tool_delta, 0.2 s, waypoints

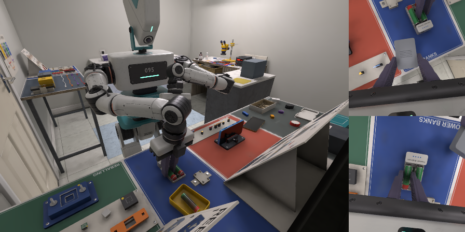R -25 437 410, -12 98 16, 80 0 60, 21. L -1 396 585, -1 92 -40, -94 -14 -32, 55. Base. Camera 457, -1 48 88, 100 1 0

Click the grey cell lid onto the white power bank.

R499500488500500502500 L511505504500499499490 B499500500
